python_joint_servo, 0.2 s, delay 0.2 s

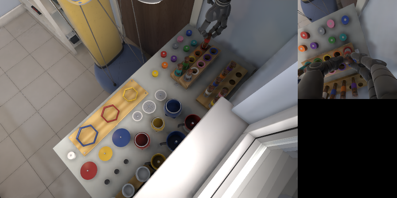R joints 98 1 -111 95 -69 5 122, 670 184 926, 0 -1 -100, 47 88 -1, 18, tips 0 -21 176, 15 20 178, -15 19 178. Torso joints 773. Base. Camera 866 -471 1655, -26 24 -94, 76 65 -4
arm.servo_j([1.705, 0.019, -1.945, 1.666, -1.199, 0.096, 2.132])
arm.gripper.move(0.018)
arm.move_thumb(0.000, -0.021, 0.176)
arm.move_index(0.015, 0.020, 0.178)
arm.move_middle(-0.015, 0.019, 0.178)
torso.move(0.773)
base.move(0.000, 0.000, 0.000)

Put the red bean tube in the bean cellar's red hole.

arm.servo_j([1.681, 0.010, -1.973, 1.652, -1.173, 0.074, 2.127])
arm.gripper.move(0.003)
arm.move_thumb(0.000, -0.013, 0.174)
arm.move_index(0.015, 0.014, 0.176)
arm.move_middle(-0.015, 0.012, 0.176)
